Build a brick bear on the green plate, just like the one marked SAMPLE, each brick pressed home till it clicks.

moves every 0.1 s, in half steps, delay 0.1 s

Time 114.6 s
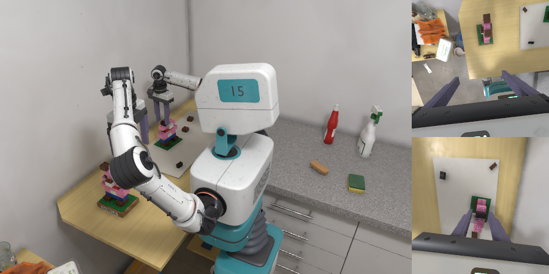C533 R443708612499600500417500556048e514659595 L437655469500600500546500589128e453616401

R543530410500422498500e553516526
R544550408500410498500e545522522
R542562408498404500500
R541566410498402498500
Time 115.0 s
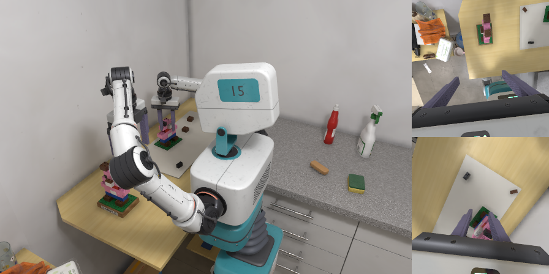C533 R451713594500600501400500504048e524661600 L437655469500600500546500589128e453616401

R541570410498404498500
R544574408498410498500
R537568421498430500500
R526558445498456500500
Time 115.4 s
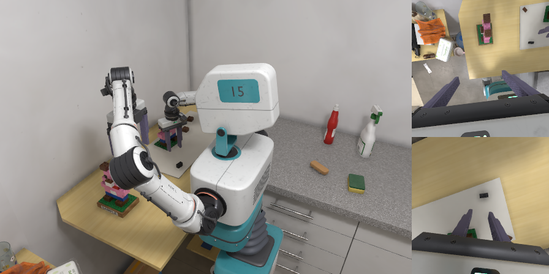C533 R460728574500600501422501437048e529668603 L437655469500600500546500589128e453616401

R513536468498480498500
R504514488498494498500
hold
hold
